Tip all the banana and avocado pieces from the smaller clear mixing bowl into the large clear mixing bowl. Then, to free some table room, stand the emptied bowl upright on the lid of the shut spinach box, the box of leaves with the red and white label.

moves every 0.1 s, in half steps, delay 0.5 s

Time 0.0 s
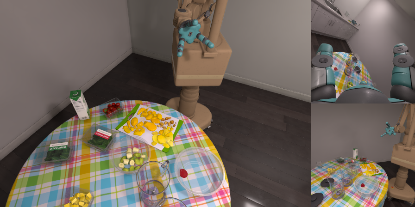C546 R542584424518507402407469481133t500420620i570540620m430540620e557499516

hold
R500504500e500504500
R500514500e500516500
R500530500e501530502
R502542501e494540492
R500548500e490544485
R500544500e494542492
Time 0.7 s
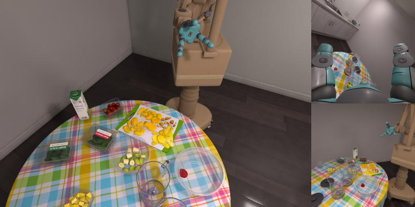C546 R542584424518507402407469481133t500420620i570540620m430540620e557499516

R500540500e499540498
R501538502e501540502
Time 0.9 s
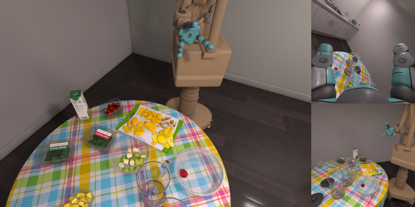C546 R542586424518507402407469481133t500420620i570540620m430540620e557500516

R500540500e503542505
R500542500e500542500
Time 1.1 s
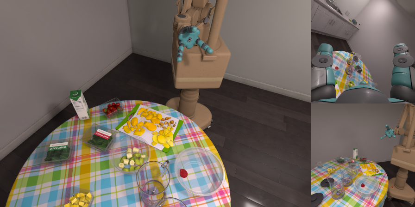C546 R543591424518507402407469481133t500420620i570540620m430540620e556505515

R500540500e499540498
R500538500e501538502
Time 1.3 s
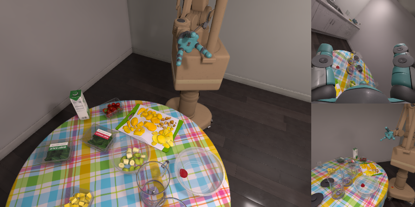C546 R542596424518507402407469481133t500420620i570540620m430540620e556509513

R499532502e507536512
R500518500e514524523
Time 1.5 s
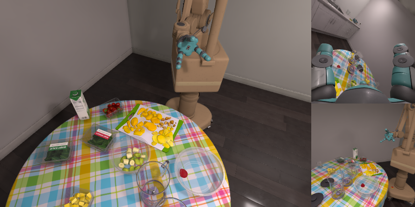C546 R543600424518507402407469481133t500420620i570540620m430540620e556514514

Re510510515
hold
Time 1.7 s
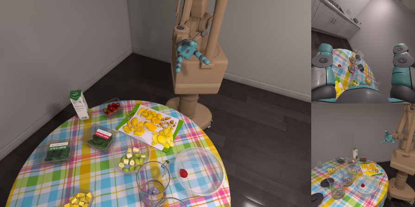C546 R542606424518507402407469481133t500420620i570540620m430540620e556519514

hold
R498504499500498506500t500502500i499499500m501499500
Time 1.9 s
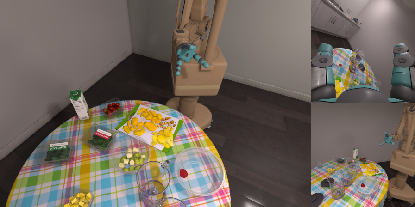C546 R542610424518507402407469481133t500420620i570540620m430540620e556523513

R498506499502496515500t500505500i496497500m504497500
R494508498502496523500t500508500i493496500m507496500
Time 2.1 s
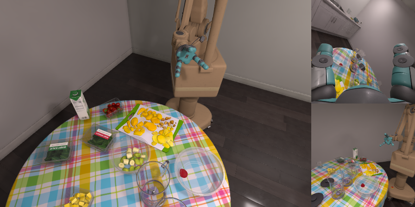C546 R542611424518507402407469481133t500420620i570540620m430540620e557526516

R493510496503494528500t500510500i491495500m509495500
R491514495504492530500t500511499i491495499m509495499
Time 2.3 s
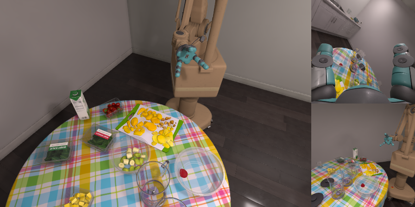C546 R542611424518507402407469481133t500420620i570540620m430540620e558526517

R491516495503492532500t500511499i491495499m509495499
R489518495505492535500t500511499i491495499m509495499
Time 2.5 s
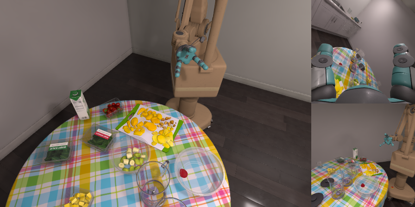C546 R542612424519508402408465480133t500421620i569540620m431540620e557526516

R487518494504490537500t500511500i491495500m509495500
R485518494504490537500t500511500i490494500m510494500
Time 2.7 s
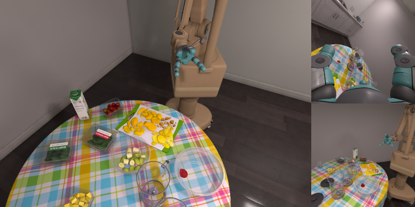C546 R542613423520510403413457478127t500426620i564537620m436537620e557526517

R483520493505490535500t500512500i489494500m511494500
R483522493505490535500t500512500i490494500m510494500
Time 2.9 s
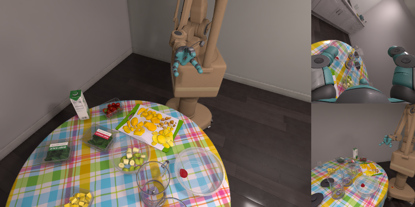C546 R541614423521514403419447474114t500433620i558534620m442534620e557526517

R484522491505490535500t500512500i490494500m510494500
R482522491505490535500t500502500i497498500m503498500
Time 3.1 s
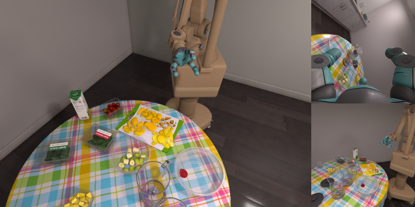C546 R539616422522519404428437471102t500439619i554531619m446531619e556526516

R481522493505488535500t500508498i488493497m512493497
R479522492505488535500t500501500i498499500m502499500
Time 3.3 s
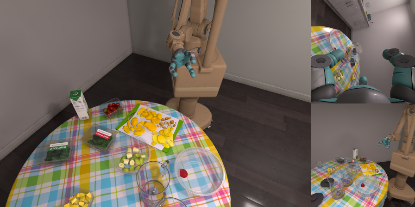C546 R538618422523522405436430468093t500444619i550529620m450529620e556526516

R479524492507488535500i498499500m502499500
R479524492507488535500t500506499i492496498m508496498
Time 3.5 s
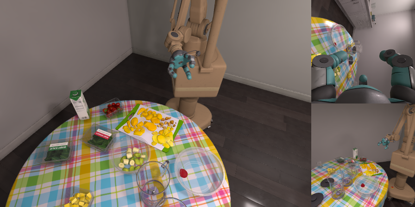C546 R536621421523528407450421464076t500453619i543525620m457525620e555527515

R478524490505488533500t500500501i500500501m500500501
R476524489505486533500t500503499i496498499m504498499
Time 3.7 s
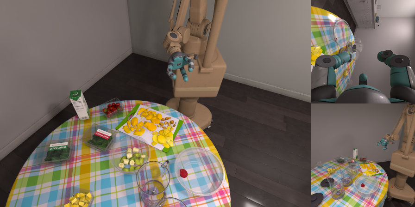C546 R534624420523533408463416461070t500456619i540523620m460523620e554527514

R478526490505486535500t500498501i503502501m497502501
R477526492505486535500
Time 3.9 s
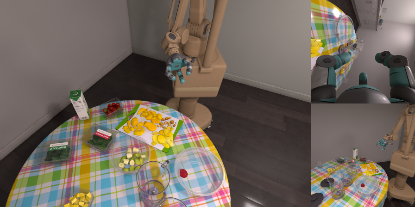C546 R532626419523536410473413458061t500459619i535520619m465520619e553528513

R476526489505486533500
R476526489505486533500
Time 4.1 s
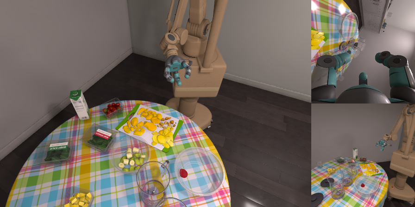C546 R530628418522541412487412455061t500459619i535520619m465520619e552528512

R476526489505484533500
R476524489505484533500
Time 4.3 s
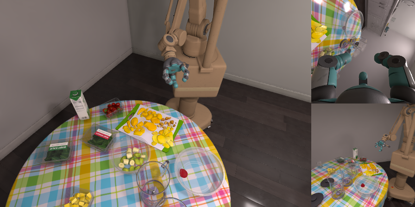C546 R526632417521547414505412453056t500461619i533519619m467519619e550529510

R477526487505484533500
R478526488507484533500
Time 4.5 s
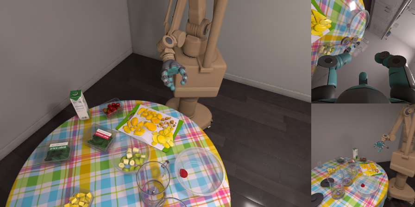C546 R524635416519551416519414452059t500460619i535520619m465520619e549530508

R477526487508482531500
R477526485506482531500
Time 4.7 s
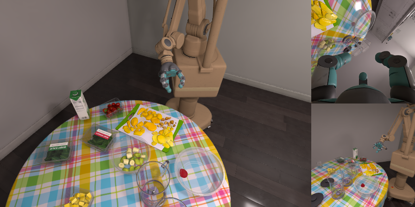C546 R521638414518555418532418452061t500459620i535520619m465520619e547531506

R480528484506482531500
R482528484508482531500
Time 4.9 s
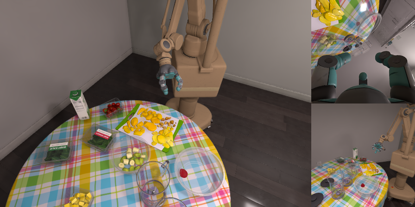C546 R518641413516558420545424453061t500459620i535520619m465520619e546532504

R482528484507482533500
R480528482506482531500
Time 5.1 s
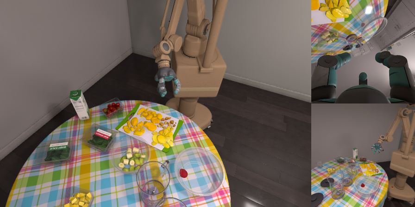C546 R516644411513562423557432455061t500459620i536521619m464521619e545533502

R482528483508482531500
R482528483508482531500
